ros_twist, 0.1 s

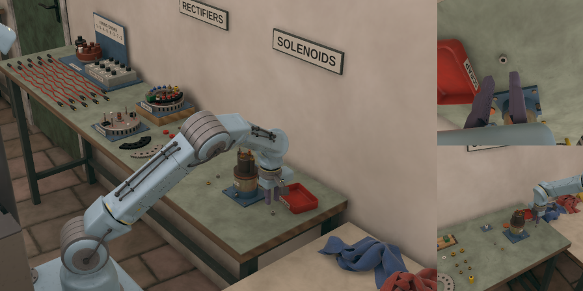R 643 -41 53, 0 -1 -100, -100 6 0, 22. Camera -399 -1164 1080, 53 70 -48, 79 -61 -1

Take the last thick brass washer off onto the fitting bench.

twist: {linear: {x: 0.013, y: 0.126, z: 0.195}, angular: {x: 0.00, y: 0.00, z: 0.00}}
gripper: {position: 0.022}
